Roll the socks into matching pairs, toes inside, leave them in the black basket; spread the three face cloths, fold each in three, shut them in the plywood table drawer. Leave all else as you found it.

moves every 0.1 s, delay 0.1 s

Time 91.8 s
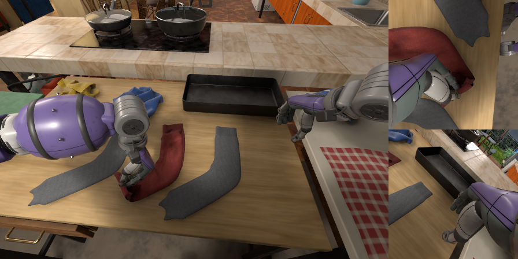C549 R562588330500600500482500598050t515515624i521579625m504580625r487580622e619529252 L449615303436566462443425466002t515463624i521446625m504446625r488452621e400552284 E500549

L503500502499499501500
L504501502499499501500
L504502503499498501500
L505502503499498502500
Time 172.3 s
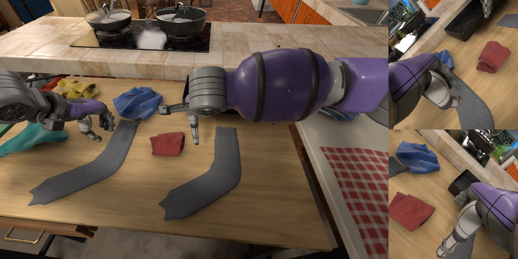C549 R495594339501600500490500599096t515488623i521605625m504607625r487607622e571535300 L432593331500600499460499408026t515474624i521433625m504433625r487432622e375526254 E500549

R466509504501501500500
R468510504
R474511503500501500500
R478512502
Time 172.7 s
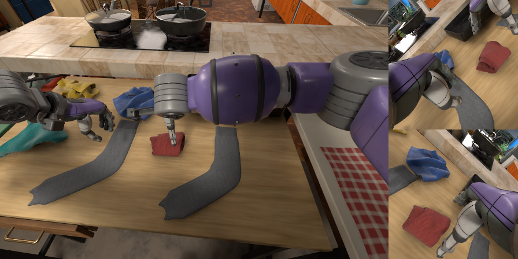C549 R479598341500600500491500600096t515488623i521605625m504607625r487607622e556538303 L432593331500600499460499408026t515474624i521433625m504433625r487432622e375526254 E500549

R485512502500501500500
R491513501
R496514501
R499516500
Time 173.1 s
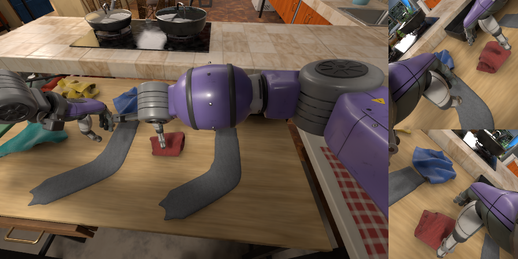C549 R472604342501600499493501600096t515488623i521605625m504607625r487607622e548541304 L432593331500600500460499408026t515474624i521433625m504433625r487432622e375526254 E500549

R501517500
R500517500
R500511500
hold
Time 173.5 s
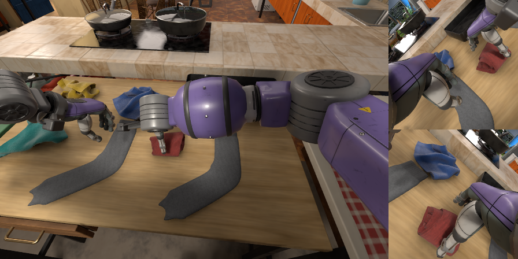C549 R472612342501600499493501600096t515488623i521605625m504607625r487607622e546546303 L432593331500600500460499408026t515474624i521433625m504433625r487432622e375526254 E500549

hold
R500503500
R500508499
R500511499
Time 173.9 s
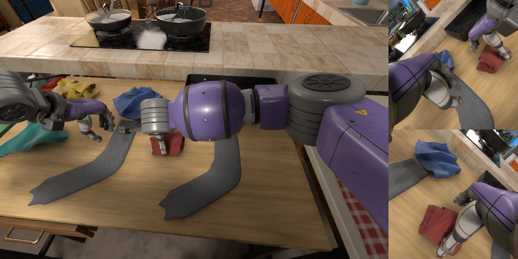C549 R472613342500600500493500600096t515488623i521605625m504607625r487607622e546546303 L432593331500600500460499408026t515474624i521433625m504433625r487432622e375526254 E500549

R500512499
R501513499
R501513499
R500512499
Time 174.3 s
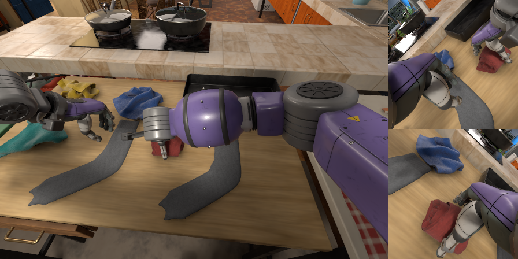C549 R472619341501600500493500600096t515488623i521605625m504607625r487607622e546550302 L432593331500600500460499408026t515474624i521433625m504433625r487432622e375526254 E500549

R500509499
R500504499
R500501500
hold
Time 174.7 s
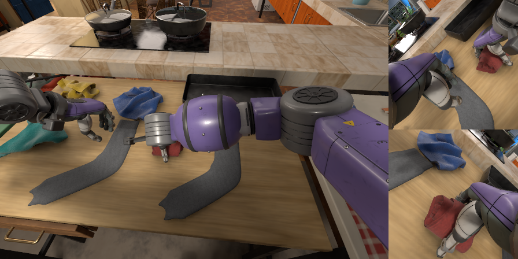C549 R472622341500600500493500600096t515488623i521605625m504607625r487607622e545551302 L432593331500600500460499408026t515474624i521433625m504433625r487432622e375526254 E500549

hold
Rt500507501i500497501m500497500r500497500
Rt500513501i500491501m500491500r500492500
Rt500515501i500488500m500488500r500489500
Rt500513500i500490499m500488500r500490499
Rt500513500i500491499m500488500r500489500
Rt500514500i500488500m500488500r500489500
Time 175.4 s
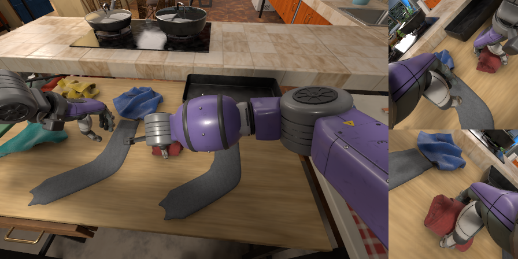C549 R472621341500600500493500600074t515504624i521592625m504594625r487595622e545551302 L432593331500600500460499408026t515474624i521433625m504433625r487432622e375526254 E500549

Rt500514500i500487500m500488500r500488500
Rt500505500i500487500m500488500r500488500
Rt500502500i500495500m500489500r500488500
Rt500502500i500496500m500495500r500495500
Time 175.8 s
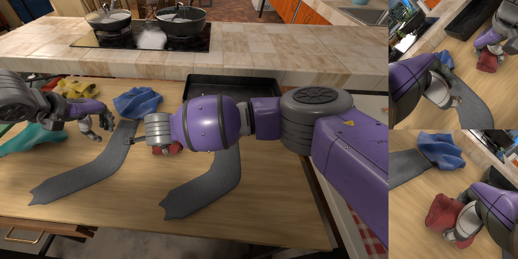C549 R472621341500600500493500600045t515518624i521577625m504579625r487581622e545551302 L432593331500600500460499408026t515474624i521433625m504433625r487432622e375526254 E500549

Rm500497500r500496500
Rt500503500
Rt500507499i500496500m500497500r500493500
Rt501515497i500491499m500494499
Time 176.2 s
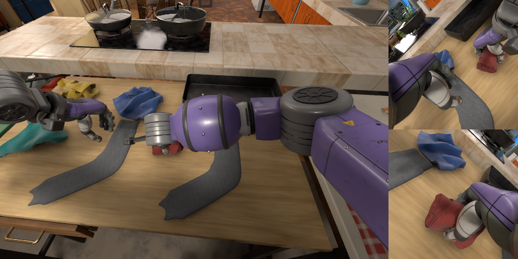C549 R472621341500600500493500600039t515519625i521573625m504573625r487574622e545551302 L432593331500600499460499408026t515474624i521433625m504433625r487432622e375526254 E500549

Rt502521495i500488498m500492498r500494500
Rt501513497i500492498r500496500
Rt500504500i500496500m500496500r500495500
Rt500498501i500499500r500495500
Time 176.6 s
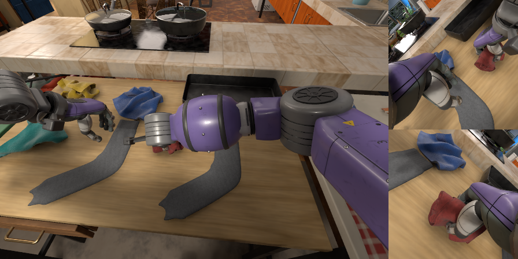C549 R472621341500600500493500600016t516534622i521564624m504566624r487566622e545551302 L432593331500600500460499408026t515474624i521433625m504433625r487432622e375526254 E500549

Rt500497501
Rt500498501i500499500m500498500r500497500
Rt500498501i500500501
hold
Rr500498499
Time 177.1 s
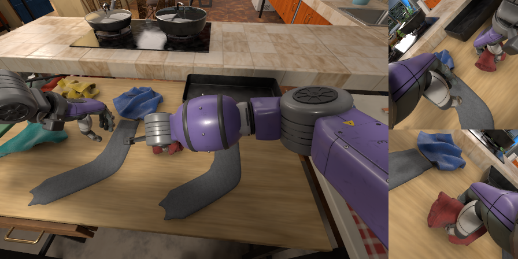C549 R472621341500600500493500600021t516529624i521565625m504564625r487561622e545551302 L432593331500600500460499408026t515474624i521433625m504433625r487432622e375526254 E500549

Ri500499500m500499500
Rr500498500
hold
hold
Rt499500500
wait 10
R500495500
R499489500
R499485501
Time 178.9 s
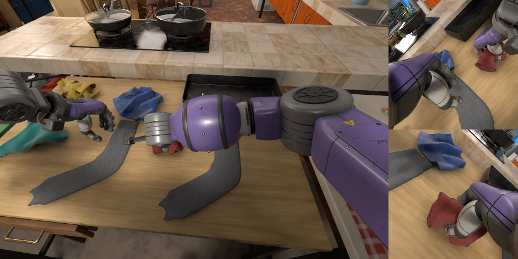C549 R472621341500600500493500600021t515528624i521564625m504564625r487559622e546551302 L432593331500600499460499408026t515474624i521433625m504433625r487432622e375526254 E500549

R499483501
R500481502
R501479502
R502479502
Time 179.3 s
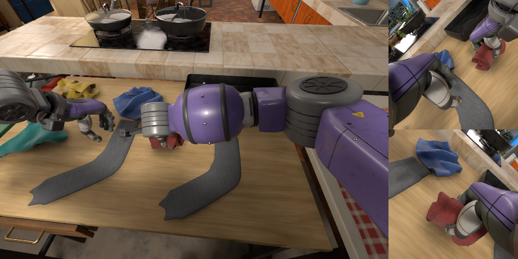C549 R472613341500600500493500600021t515528624i521564625m504563625r487559622e546546303 L432593331500600500460499408026t515474624i521433625m504433625r487432622e375526254 E500549

R504479503
R507481504500501500500
R509481505
R510482505
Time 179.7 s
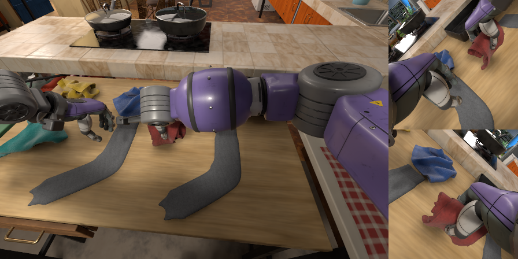C549 R474604343500600500493500600021t515528624i521564625m504563625r487559622e549541304 L432593331500600500460499408026t515474624i521433625m504433625r487432622e375526254 E500549

R510485505
R510487505
R509489504
R505494502
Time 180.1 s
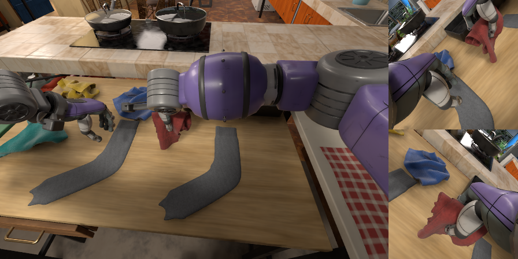C549 R479597345500600500493500600021t515528624i521564625m504563625r487559622e554537304 L432593331500600500460499408026t515474624i521433625m504433625r487432622e375526254 E500549

hold
hold
R500500500501500500500
hold
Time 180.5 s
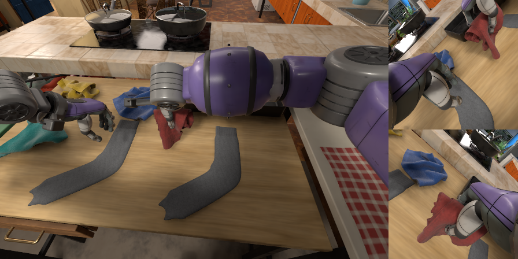C549 R479596345500600500493500600021t515528624i521564625m504563625r487559622e555536304 L432593331500600499460499408026t515474624i521433625m504433625r487432622e375526254 E500549

hold
hold
hold
hold
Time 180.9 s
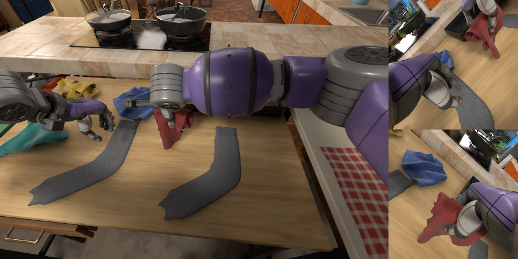C549 R479596345500600501493499600021t515528624i521564625m504563625r487559622e555536304 L432593331500600500460499408026t515474624i521433625m504433625r487432622e375526254 E500549

hold
hold
hold
hold
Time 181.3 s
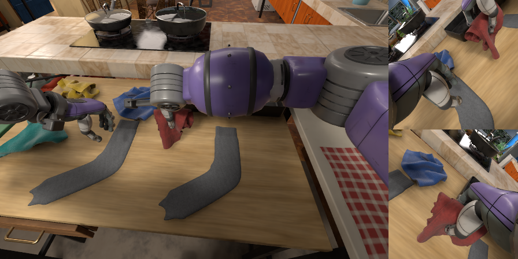C549 R479596345500600501493499600021t515528624i521564625m504563625r487559622e555536304 L432593331500600500460499408026t515474624i521433625m504433625r487432622e375526254 E500549

hold
hold
hold
hold
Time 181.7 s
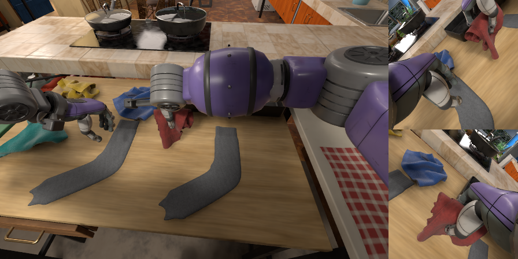C549 R479596345500600501493499600021t515528624i521564625m504563625r487559622e555536304 L432593331500600500460499408026t515474624i521433625m504433625r487432622e375526254 E500549

B506502500
B519507500
B533512500
R498503505499500500500 B541516500
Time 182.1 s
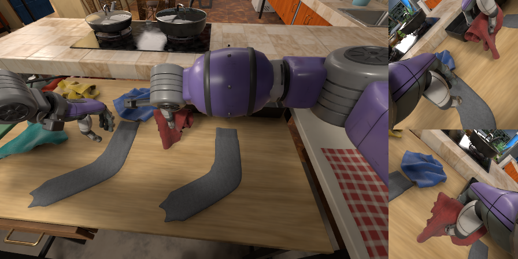C549 R479595346500600501493499600021t515528624i521564625m504563625r487559622e554537305 L432593331500600500460500408026t515474624i521433625m504433625r487432622e374526255 E500549

B539515500
B529511500
B514505500
R502498497
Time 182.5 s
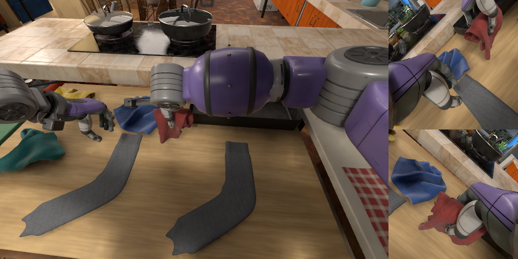C549 R480596345500600500493500600021t515528624i521564625m504563625r487559622e555536303 L432594331500600499460499408026t515474624i521433625m504433625r487432622e375526253 E500549

hold
hold
hold
hold
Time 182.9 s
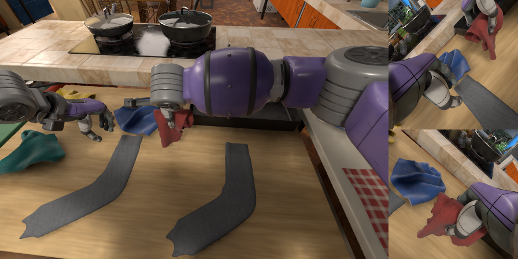C549 R479596346500600500493500600021t515528624i521564625m504563625r487559622e555536304 L432593331500600500460500408026t515474624i521433625m504433625r487432622e375526254 E500549

hold
hold
hold
hold
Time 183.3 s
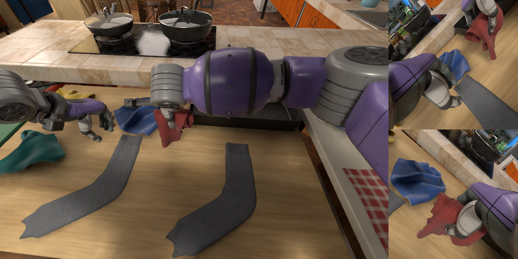C549 R479596345500600500493500600021t515528624i521564625m504563625r487559622e555536304 L432593331500600500460500408026t515474624i521433625m504433625r487432622e375526254 E500549

hold
hold
hold
hold
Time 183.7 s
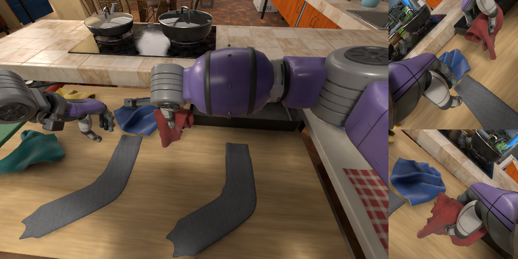C549 R479596345500600500493500600021t515528624i521564625m504563625r487559622e555536304 L432593331500600500460499408026t515474624i521433625m504433625r487432622e375526254 E500549

hold
hold
hold
R505495502
